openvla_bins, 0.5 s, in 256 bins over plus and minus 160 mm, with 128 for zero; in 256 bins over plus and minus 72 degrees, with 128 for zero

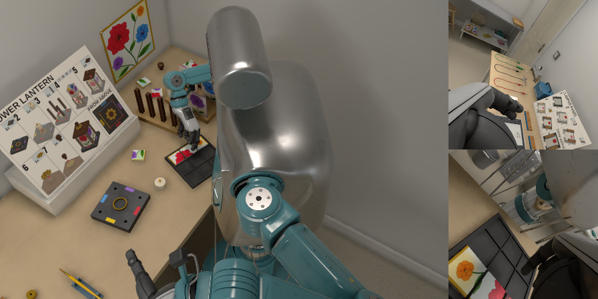R -132 -30 1538, -21 71 67, 62 63 -48, 39, tips 15 10 125, 15 84 125, 6 44 74. L -185 228 713, -72 -28 64, 50 -84 20, 96, tips 15 12 123, 21 -106 124, 4 -106 125. Base. Camera 1279, -2 -60 -80

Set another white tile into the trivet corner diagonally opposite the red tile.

120 56 85 132 157 154 104 128 128 128 128 128 128 128 128 128 128 128 128 128 128 128 255 128 128 128 128 128 128 128 128 128 128 128 128
